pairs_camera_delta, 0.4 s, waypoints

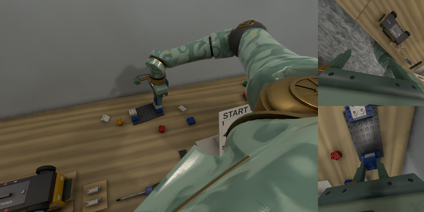R -6 -28 715, 0 65 76, -40 -70 59, 31. L -488 202 57, 0 64 77, 71 -54 45, 110. Base. Head -45 50. Camera 600, 0 -64 -77

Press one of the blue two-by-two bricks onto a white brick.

R: position x=-1 y=+6 z=+6 grip=-10 | L: position x=+0 y=+0 z=+0 | base forward=+0 left=+0 turn_left=+0.0
